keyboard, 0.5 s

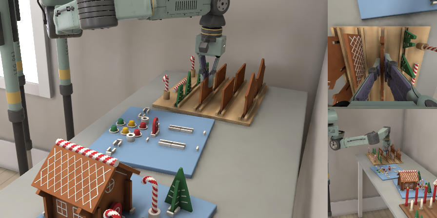R 153 389 1113, 0 100 0, -92 0 40, 7. Base. Camera 474, 1 40 91, 100 -3 0

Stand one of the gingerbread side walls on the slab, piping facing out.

> a18 r54 s47 q13
